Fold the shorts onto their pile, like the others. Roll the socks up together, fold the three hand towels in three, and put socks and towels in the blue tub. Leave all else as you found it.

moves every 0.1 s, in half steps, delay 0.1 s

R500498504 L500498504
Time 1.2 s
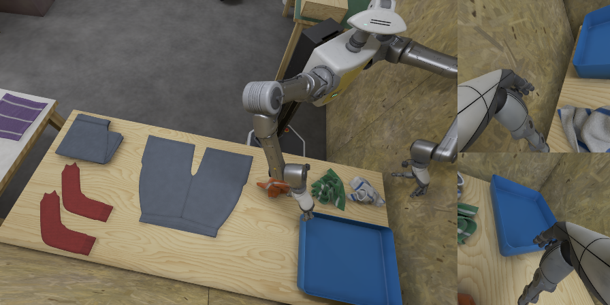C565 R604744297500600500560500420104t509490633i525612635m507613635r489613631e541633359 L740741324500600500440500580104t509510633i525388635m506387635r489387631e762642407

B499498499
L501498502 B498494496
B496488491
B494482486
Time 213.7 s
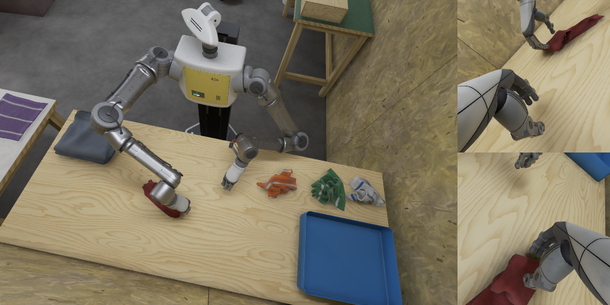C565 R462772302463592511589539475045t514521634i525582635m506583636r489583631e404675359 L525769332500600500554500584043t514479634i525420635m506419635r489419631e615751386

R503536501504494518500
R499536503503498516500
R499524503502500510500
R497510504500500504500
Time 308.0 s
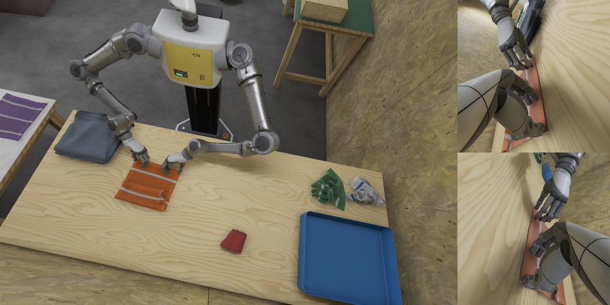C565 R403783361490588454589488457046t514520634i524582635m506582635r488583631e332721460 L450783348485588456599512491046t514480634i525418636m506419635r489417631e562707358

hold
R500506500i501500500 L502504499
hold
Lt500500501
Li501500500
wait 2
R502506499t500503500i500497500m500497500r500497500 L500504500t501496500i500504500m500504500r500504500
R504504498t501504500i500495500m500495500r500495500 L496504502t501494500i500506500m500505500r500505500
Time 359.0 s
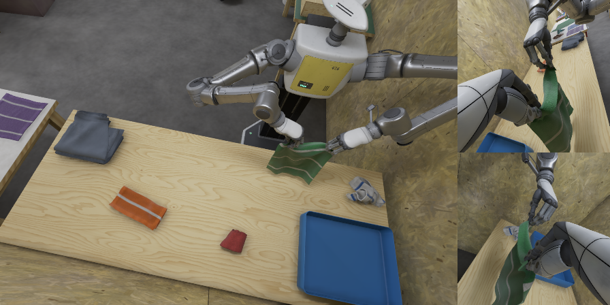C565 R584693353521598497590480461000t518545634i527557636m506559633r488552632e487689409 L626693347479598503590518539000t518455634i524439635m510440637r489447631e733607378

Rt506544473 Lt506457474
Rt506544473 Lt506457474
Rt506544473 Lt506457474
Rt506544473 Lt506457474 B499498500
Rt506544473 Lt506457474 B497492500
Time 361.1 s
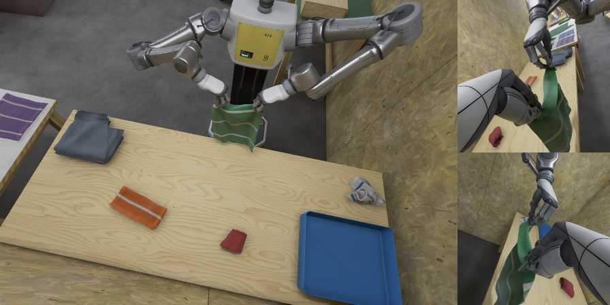C565 R507693402521598497589479460000t518545634i527557636m506559633r488552632e415689457 L549693396479598503591518538000t518455634i524439635m510440637r489447631e660607422

Rt506544473 Lt506457474 B478447499
R504498500t506544473 Lt506457474 B480452499
Rt506544473 Lt506457474 B482459499
Rt506544473 Lt506457474 B485466499
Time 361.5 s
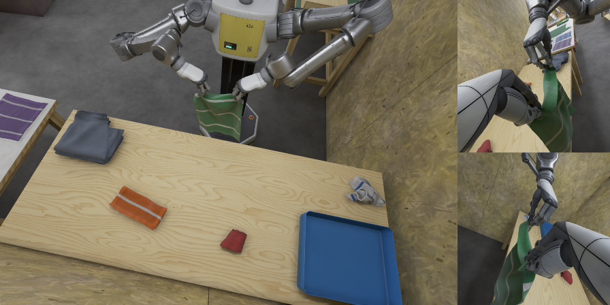C565 R487693415521598496589479460000t518545634i527557636m506559633r488552632e393689471 L529693409480598503591518538000t518455634i524439635m510440637r489447631e638607436

Rt506544473 Lt506457474 B488473499
Rt506544473i490470484 Lt506457474 B492480499
Rt506544473 Lt506457474 B495489500
Rt506544473 Lt506457474
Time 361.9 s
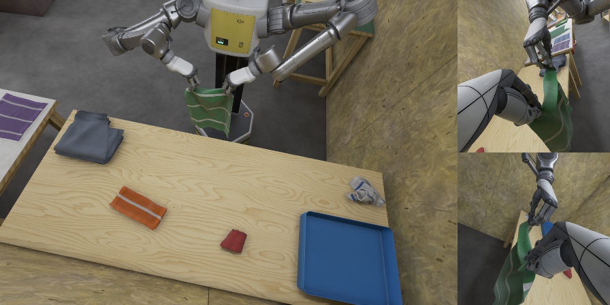C565 R477693422521598496589479460000t518545634i527557637m506559633r488552632e382689478 L519692415480598503591518538000t518455634i524439635m510440637r489447631e627607443

Rt506544473 Lt506457474
Rt506544473 Lt506457474
Rt506544473 Lt506457474
Rt506544473 Lt506457474
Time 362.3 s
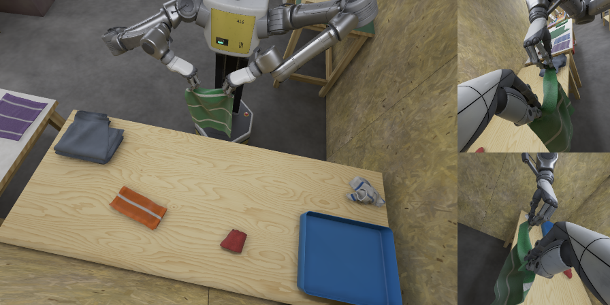C565 R478693422521598497589480460000t518545634i527557637m506559633r488552632e382689479 L520693415479598503591518538000t518455634i524439635m510440637r489447631e626607443

Rt506544473 Lt506457474
Rt506544473 Lt506457474
Rt506544473 Lt506457474
Rt506544473 Lt506457474
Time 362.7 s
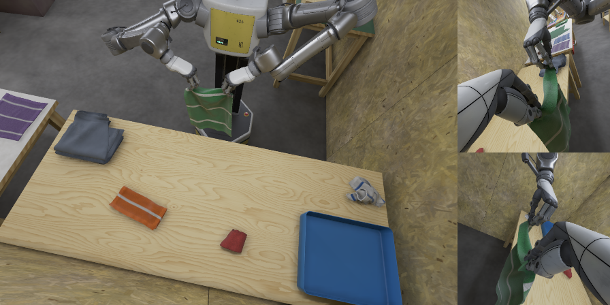C565 R477693422521598496589479460000t518545634i527557637m506559633r488552632e381689479 L519693415479598503591518538000t518455634i524439635m510440637r489447631e626607443

Rt506544473 Lt506457474
Rt506544473 Lt506457474
Rt506544473 Lt506457474
R501504502t506544473 L501504502t506457474
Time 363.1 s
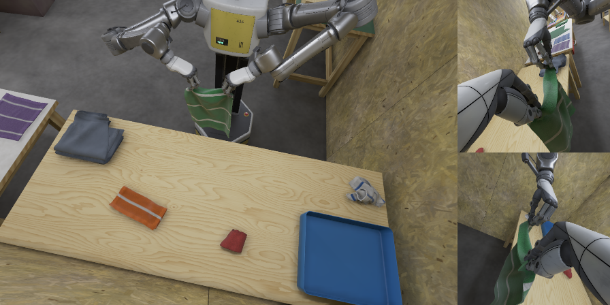C565 R477693422521598496589480460000t518545634i527557637m506559633r488552632e381689479 L519693415479598503591518538000t518455634i524439635m510440637r489447631e626607443

R499518498t506544473 L499518498t506457474
R498536492500498500500t506544473 L499538494500498500500t506457474
R496552486t506544473 L499556487t506457474
R497564484500498500500t506544473 L498566486500498500500t506457474
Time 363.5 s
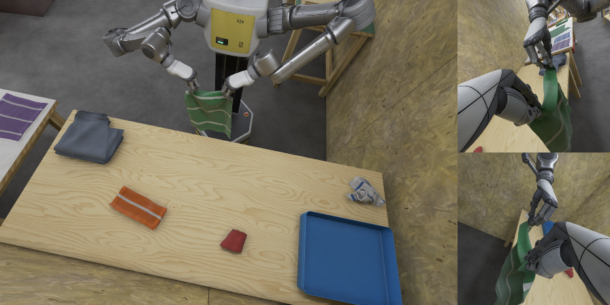C565 R477699421521598497590480461000t518545634i527557637m506559633r488552632e382691480 L519698414479598503591518538000t518455634i524439635m510440637r489447631e625609441

R497568484t506544473 L498570486500496500500t506457474
R497568484498498501500t506544473 L498570486t506457474
R498566486498498501500t506544473 L498568486t506457474
R499566483t506544473 L499568483t506457474
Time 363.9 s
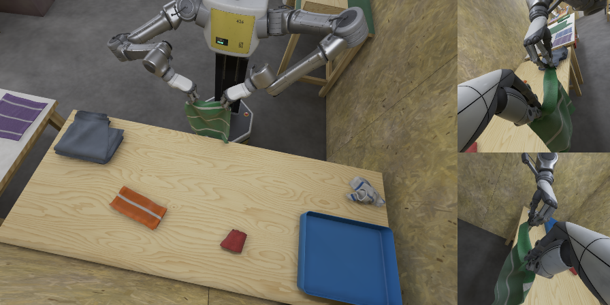C565 R476714416521598497590479462000t518545634i527557637m506559633r488552632e383700482 L518714410480598503590517540000t518455634i524439635m510440637r489447631e623619431

R497566479t506544473 L500566480t506457474
R497566475t506544473 L497564475t506457474
R496560469497500504500t506544473 L495560467497500499500t506457474
R495556461495500504500t506544473 L495556461496500500500t506457474
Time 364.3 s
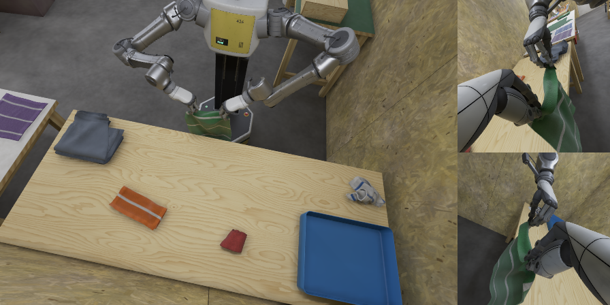C565 R475728411521598497590480462000t518545634i527557637m506559633r488552632e385708483 L517728405480598503590517540000t518455634i524439635m510440637r489447631e621632424

R494550454t506544473 L494550454496500500500t506457474
R494546450496500502500t506544473 L492546451495498498500t506457474
R493542448495500504500t506544473 L491544449495498498500t506457474
R492542446t506544473 L492542446t506457474
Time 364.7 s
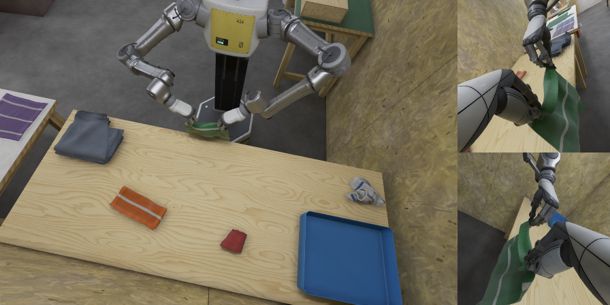C565 R473740399518598495591481463000t518545634i527557637m506559633r488552632e391714479 L515740393481598500590517539000t518455634i524440635m510440637r489447631e618647417

R492540446495500503500t506544473 L491540444496500500500t506457474
R493538443493502503500t506544473 L491538444493500499500t506457474
R493538443493502503500t506544473 L491538444491500500500t506457474
R491538444490500502500t506544473 L493538443492498502500t506457473
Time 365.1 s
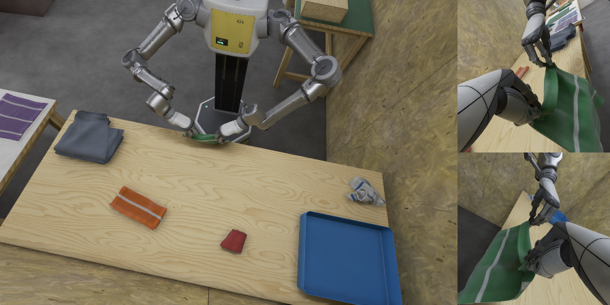C565 R472748388516598492591482463000t518545634i527557637m506559633r488552632e395716475 L514748382482598497591518539000t518455634i524440635m510440637r489447631e616655415

R491534443490500502500t506544473 L492536442490498502500t506457473
R492532442490500502500t506544473 L491534443490500502500t506457474
R492532440489500501500t506544473 L491532443490500502500t506457474
R490530441489500501500t506544473 L492530440489500501500t506457474
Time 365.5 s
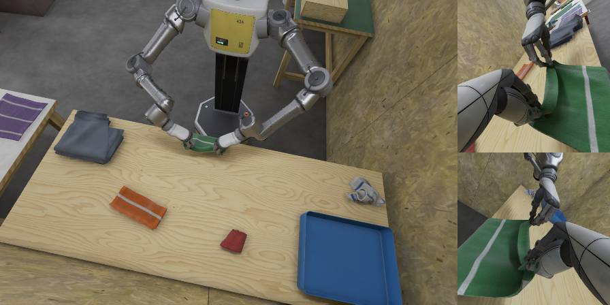C565 R469757373516598485591480464000t518545634i527557637m506559633r488552632e403719467 L511757367481598491590521537000t518455634i524439635m510440637r489447631e613672413

R492526440490500502500t506544473 L491526438487498501500t506457473
R491524438488502503500t506544473 L491524438488498503500t506457473e478574501
R491522438488502503500t506544473 L493524437490500502500t506457474e472576502
R490520436488500503500t506544473 L492522435489500501500t506457474e463570502
